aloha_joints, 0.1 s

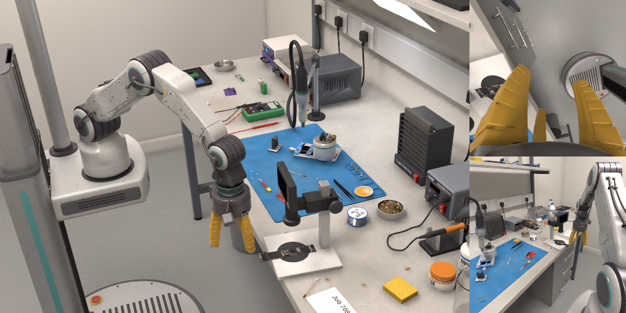R joints 59 49 80 50 -143, 317 -435 76, 0 0 -100, -99 11 0, 77. Torso joints 469. Camera 61 -1503 937, 21 84 -50, 95 -29 -8
[1.037, 0.856, 1.403, 0.878, -2.499, 0.77, 0.469]

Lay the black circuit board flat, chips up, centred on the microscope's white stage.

[1.048, 0.835, 1.420, 0.885, -2.510, 0.87, 0.469]
